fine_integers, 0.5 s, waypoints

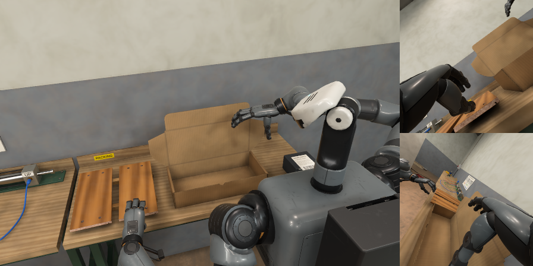R 512 -14 1137, 14 36 -92, 32 87 39, 96, tips 17 -29 114, 31 121 113, 6 122 115, -20 123 111. L 407 448 943, 86 -11 -50, -49 7 -87, 34, tips 17 -21 124, 26 -71 125, 6 -71 125, -15 -72 121. Base. Camera -367 383 1688, 85 -19 -50, -24 -97 -5
51178,-1440,113699,5240,29643,5952,9600,1675,-2901,11408,3082,12144,11329,560,12243,11497,-1963,12272,11089,40719,44785,94273,-14866,17053,-9741,3360,1711,-2121,12365,2575,-7149,12485,560,-7113,12461,-1479,-7171,12112,0,0,0

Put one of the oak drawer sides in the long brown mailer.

55022,-10068,107535,5225,29730,5814,9600,1683,-2971,11368,3087,12096,11305,560,12264,11516,-1971,12311,11066,41253,45399,93486,-14840,16361,-9894,3190,1708,-2184,12367,2578,-7081,12488,560,-7077,12465,-1488,-7224,12108,-3,0,3
